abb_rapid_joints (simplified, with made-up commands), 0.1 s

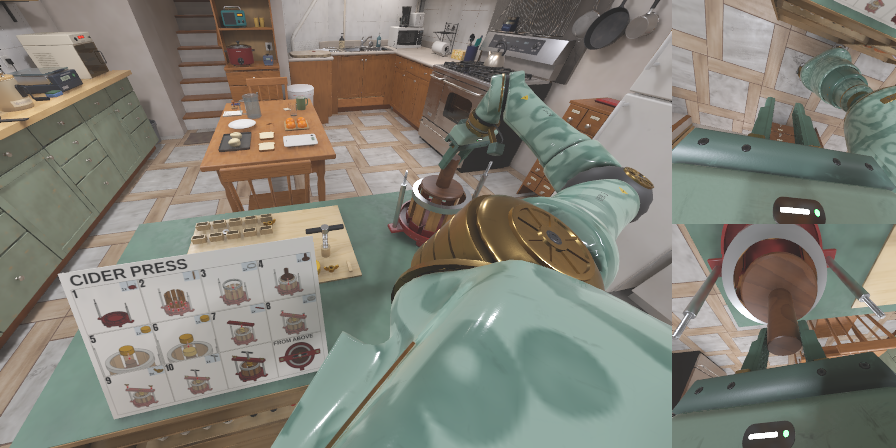R joints 114 122 -88 78 -132 103 -42, 154 -781 256, 30 -18 -94, 58 81 2, 39. L joints 122 59 -96 119 153 -122 61, 376 262 350, -1 0 -100, -66 -75 0, 26. Torso joints 396. Base. Head -58 42. Camera 92 -71 590, 40 -63 -67, -84 -54 0
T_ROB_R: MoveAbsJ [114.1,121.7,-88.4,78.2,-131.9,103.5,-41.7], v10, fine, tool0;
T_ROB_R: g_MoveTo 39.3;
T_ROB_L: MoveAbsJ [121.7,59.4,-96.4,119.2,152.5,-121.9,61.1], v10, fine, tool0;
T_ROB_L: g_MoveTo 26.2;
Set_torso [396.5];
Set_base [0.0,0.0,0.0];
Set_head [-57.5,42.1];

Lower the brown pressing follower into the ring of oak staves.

T_ROB_R: MoveAbsJ [114.3,122.2,-89.6,79.4,-132.3,102.5,-40.7], v50, fine, tool0;
T_ROB_R: g_MoveTo 29.2;
